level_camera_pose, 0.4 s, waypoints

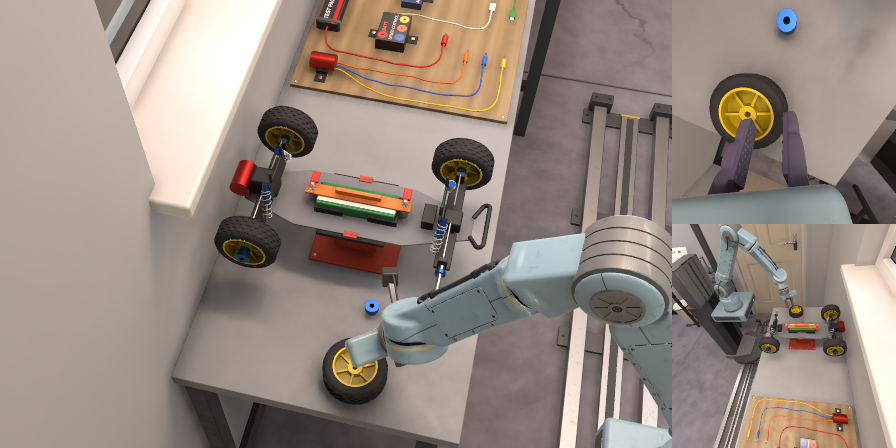R 63 1205 579, -15 92 36, 93 0 37, 28. Base. Camera 1301, -1 83 55, 100 2 0
R516801395485592536593500537028 B500500500

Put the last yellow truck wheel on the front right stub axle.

R516812395485592536593500537028
